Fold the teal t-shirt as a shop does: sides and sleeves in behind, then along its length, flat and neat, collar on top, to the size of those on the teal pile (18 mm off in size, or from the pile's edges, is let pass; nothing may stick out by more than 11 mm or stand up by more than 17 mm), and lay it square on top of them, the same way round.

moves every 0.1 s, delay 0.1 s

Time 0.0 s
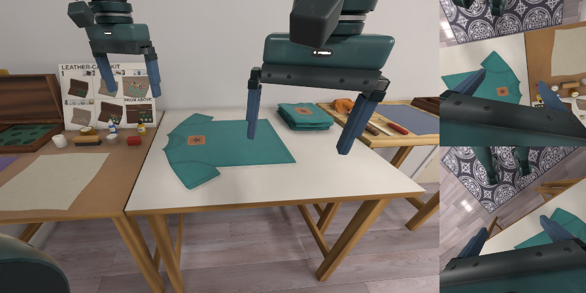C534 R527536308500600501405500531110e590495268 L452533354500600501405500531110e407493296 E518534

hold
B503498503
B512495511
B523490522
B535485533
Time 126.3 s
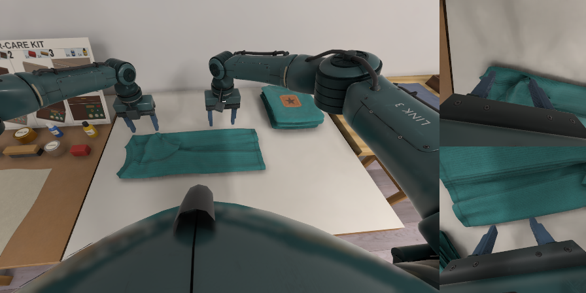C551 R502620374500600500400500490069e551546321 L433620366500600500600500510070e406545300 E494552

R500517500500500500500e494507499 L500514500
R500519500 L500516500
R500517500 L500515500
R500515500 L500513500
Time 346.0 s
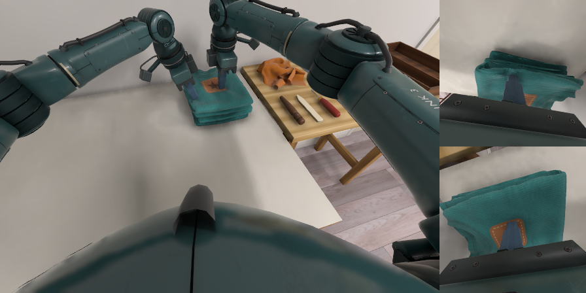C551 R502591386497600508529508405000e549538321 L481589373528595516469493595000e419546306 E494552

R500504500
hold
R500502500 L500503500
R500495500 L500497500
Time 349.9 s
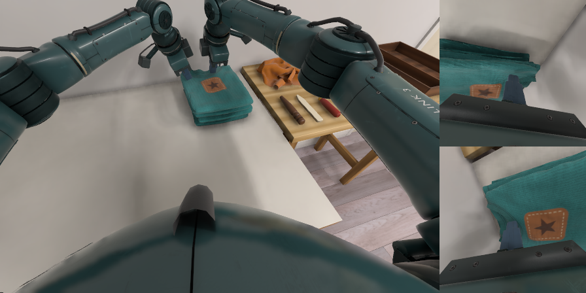C551 R495586403488592537527539412000e545537321 L474585393519590539463470588000e425542308 E494552

R499514500 L499513499
R500513500 L499512500
R500510499 L500510500
R501506499 L500506500
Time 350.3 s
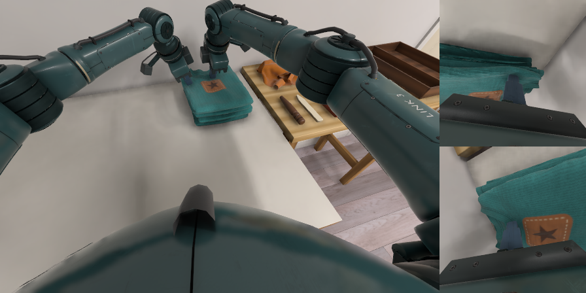C551 R494591403488592537527539412000e545540321 L474589393519590539463469588000e424545307 E494552

L500504500
R500504500 L500504500500500500500
R500502500 L500502500
R500496500 L500497500
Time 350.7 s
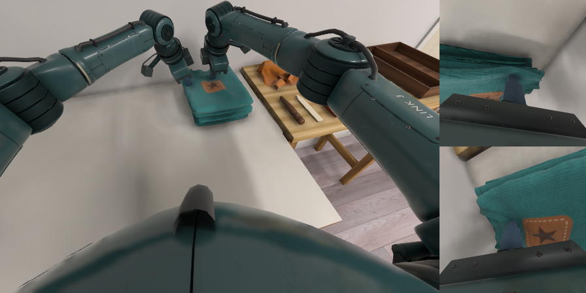C551 R494591403488592538527540412000e545540321 L474589393519590540463469587000e424545307 E494552

R500489500 L500490500
R500484500 L500484500
R501482501 L500483501500500501500
R505486508503500501500 L498488506502499504500
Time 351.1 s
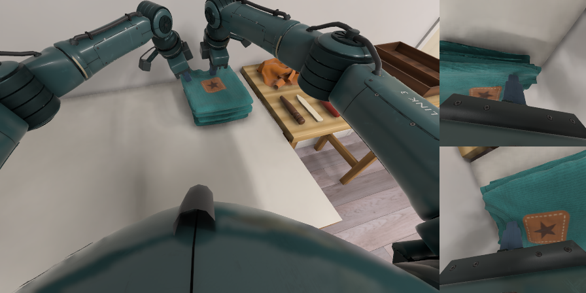C551 R495585403488592537527539412000e545537321 L474584393518590540463469588000e425542308 E494552

R510493516506501502500 L496492513505498508500
R512497520508501502500 L495496516506498510500
R512498519508500502500 L495497516506499510500
R512500519508500502500e510501502 L495499515506499510500
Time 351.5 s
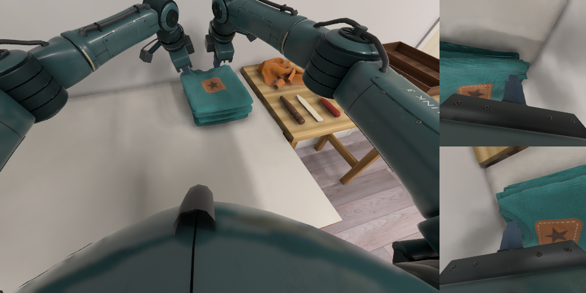C551 R499582410486587547525549417000e548537321 L472581399506588547466458584000e430539309 E494552

R512502520508500503500e509502501 L495502515506498511500
R512503520508500503500 L495504516506498511500
R511505518507500502500 L495505515506499509500
R507506511 L497506509504499506500
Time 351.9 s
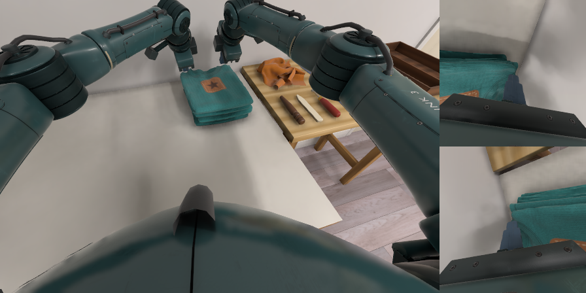C551 R504584418483581556524559423000e550539321 L469583406491584554471446579000e438539310 E494552

R502509504 L499509502
R499512500501500500500 L500512500
R500513500 L500513500
R501511500 L500512500
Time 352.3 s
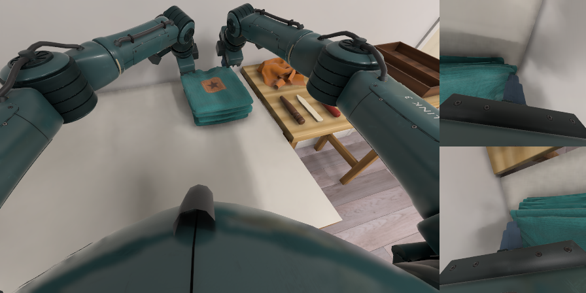C551 R505588419483580558524560424000e550542321 L469587406489583555472444578000e440541310 E494552

R500510500 L500509500
L500506500
hold
R500502500
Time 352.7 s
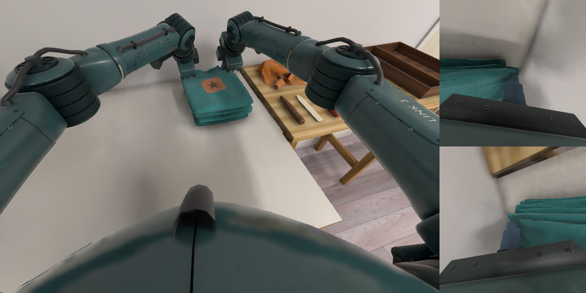C551 R505591420483580558524560424000e550543321 L469589407489582556472444578000e440542310 E494552

R500501500 L500502499
R500496499 L500497499
R500490499 L501491499e497490499
R501485499 L501486498e496488499
R501484498 L500484498
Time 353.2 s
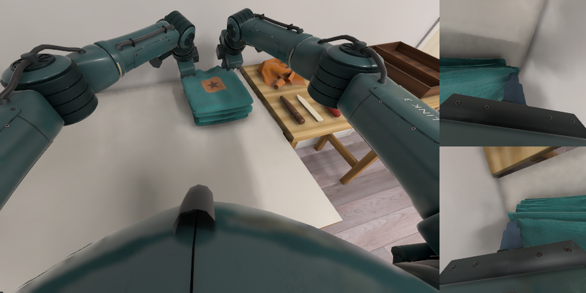C551 R505587419483580558524560424000e552541321 L470586406489583555472444578000e439539310 E494552

R500484498 L500485498
R501487497499500500500 L500486498
R504489495497500499500 L500488494497500499500
R507491492495500499500 L501491490494501499500
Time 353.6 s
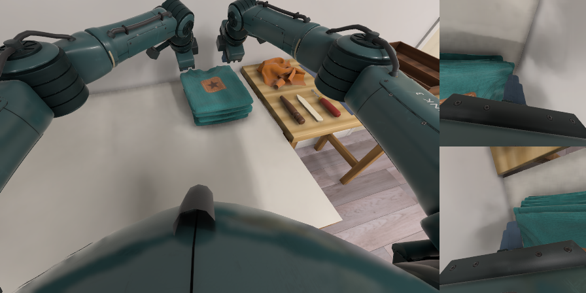C551 R506582418483580557524559423000e554538322 L470580405489583555472445578000e438536310 E494552

R510491488492500498500 L501492486492501500500
R512490486491500497500 L501491484491500500500
R513489485490500497500 L500489482490500499500
R514489484490500497500 L500489481490500499500
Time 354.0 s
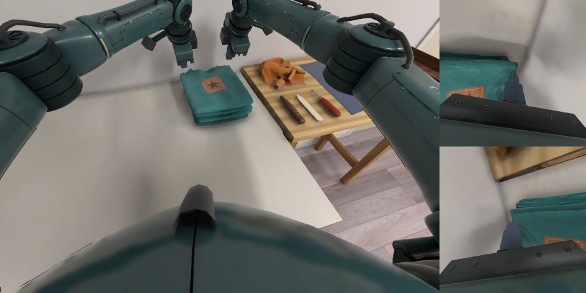C551 R510577413486587547525549417000e556534322 L470576398490589544472455585000e437533310 E494552

R513490484490499497500 L500489482490500499500
R512490486491499497500 L500490483490500499500
R510491488492500497500 L500492485492500500500
R508493490493500498500 L501493488494500500500
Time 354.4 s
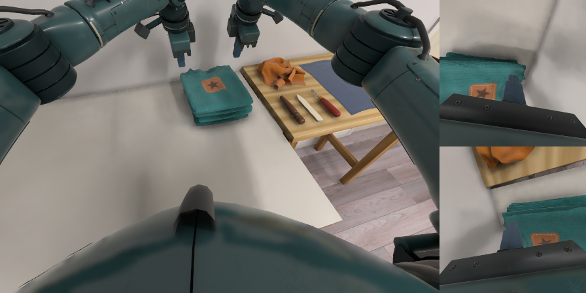C551 R515573407489593536527537411000e557531322 L470572391492594532471467590000e437531309 E494552

R505496494496500499500 L501496493496500500500
L500499498
hold
hold
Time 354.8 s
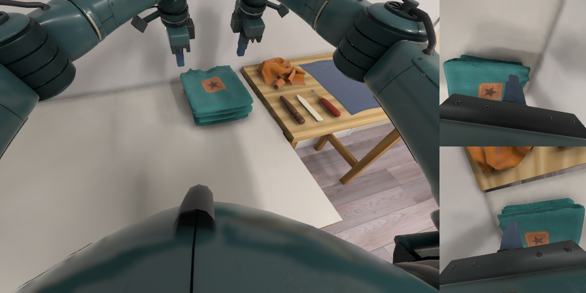C551 R517571404491595530528531409000e556530321 L470570388492596526472472592000e438530309 E494552

R502498496499500499510 L499498496500500500510
R504496492499500499512e512494500 L498496492499500499512
R506494490499500500500 L497494489
R507493489498500500511 L498494487498500500511
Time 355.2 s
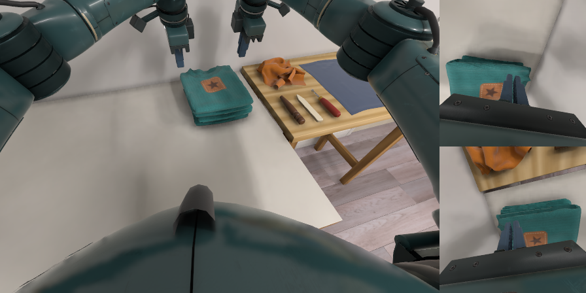C551 R519570402492595529528530409012e561529321 L470570386493596526471473592012e434529309 E494552

R508493487497500499500 L497494485498500500500
R508492485498500499509 L497493483498500499509
R509492483498500499500 L496493481498500499500
R511492482497500499510 L496492479497500499510
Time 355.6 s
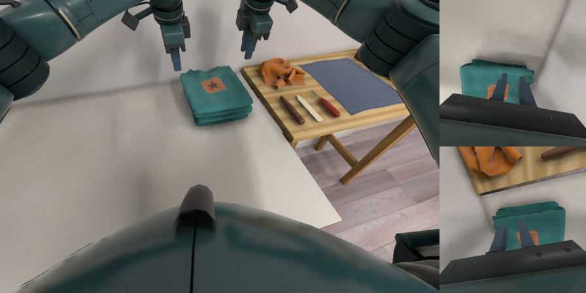C551 R522567396492596526528527408029e569527320 L468567379493597523471476593029e426529308 E494552

R511491481497500499500 L495492478e480496494
R511491479497500499512 L494492477498500500512e480494493
R512491477497500500500 L494492475497500500500
R513491476497500500513 L494491473497500499513
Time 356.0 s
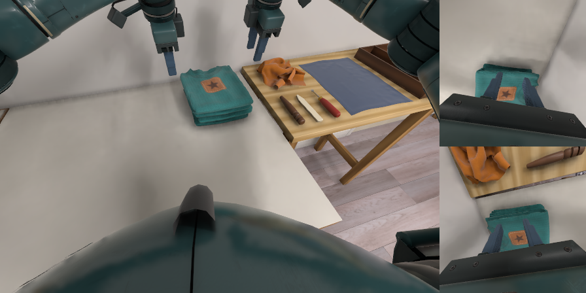C551 R526564389494597523529523407047e576526319 L466563370494598521471478593047e420527305 E494552

R514491475497500499500 L494491472497500499500
R513492474497500499512e521493491 L493492471497500499512
R514492473497500499500 L493492470497500499500
R515492472497500499511 L492492469497500499511e480493489
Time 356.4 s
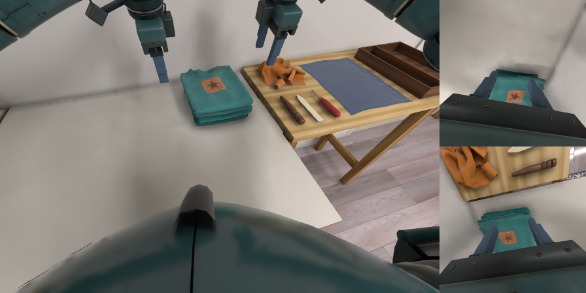C551 R533559376494598518528519406071e588523314 L463559356495598517471483594071e409526301 E494552

R514492472497500499500 L492492469e480487487
R514492472497500499511 L492493469497500500511e481484485
R514493473497500499500 L492493469497500499500e482490486
R514494473497500499509 L493493469497500499509e483495487
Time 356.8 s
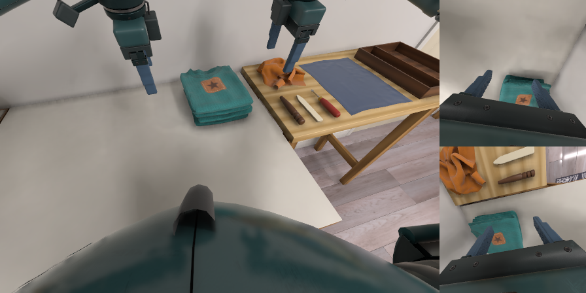C551 R539556364496599515529515405090e598523309 L460556343496599513471486595090e400521295 E494552

R514494473497500499500 L493494470e485493487
R513495474497500499507 L493494472498500500507e485488485
R512495476 L493495474497500499500e487490486
R511496478498500499505 L493496475497500499505
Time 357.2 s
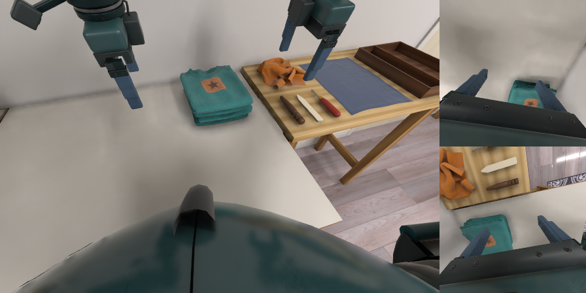C551 R545553353497599511529512405105e605523304 L457553330497599511471489595105e394517288 E494552

R510496480497500499500 L494496478
R509496483 L495496481499500500500
R505498490 L497498489
hold
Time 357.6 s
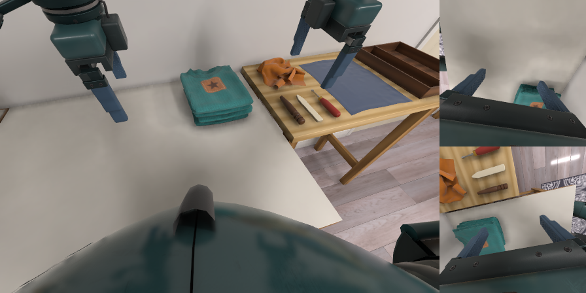C551 R549551345497600509529509405110e609523300 L454552321498600509471491595110e390517285 E494552

hold
hold
hold
hold
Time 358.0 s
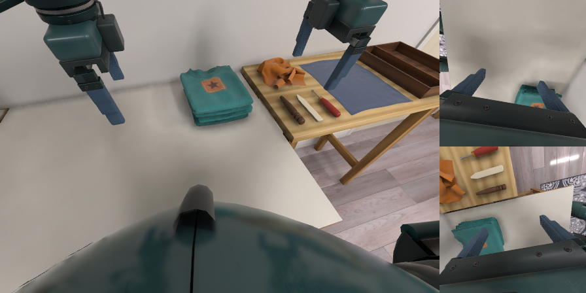C551 R549552344498600509529509405110e609523300 L454552321498600509471491595110e390517285 E494552

hold
hold
hold
hold
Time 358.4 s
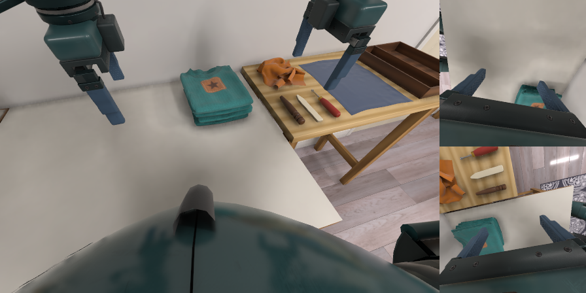C551 R549552344498600508529509405110e609523300 L454552321498600509471491595110e390517285 E494552

hold
hold
hold
hold
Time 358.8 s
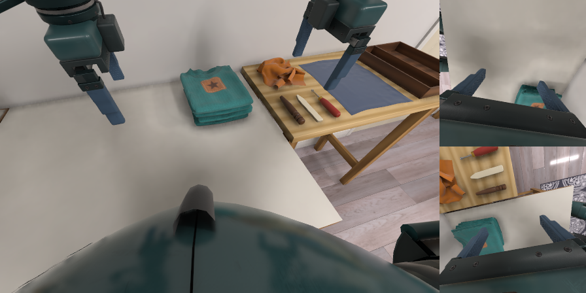C551 R549552344498600508529509405110e609523300 L454552321498600509471491595110e390517285 E494552

done
